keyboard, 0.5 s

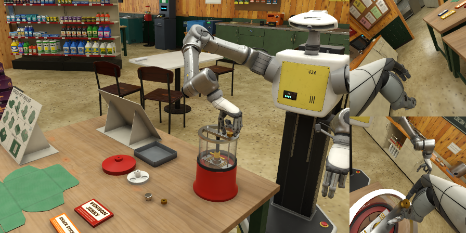R 218 500 1080, 0 100 0, 88 0 -47, 14, tips 15 29 134, 16 72 135, 7 46 80, -11 44 71. L 511 589 835, 0 100 0, 49 0 87, 56, tips 13 -15 134, 26 -87 135, 7 -87 135, -11 -43 72. Base. Camera 794, 0 37 93, 100 0 0

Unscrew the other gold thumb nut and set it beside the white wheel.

R> x14 thumb 1 16 -4 index 2 -17 -4 middle 0 0 -4 ring 0 0 -3
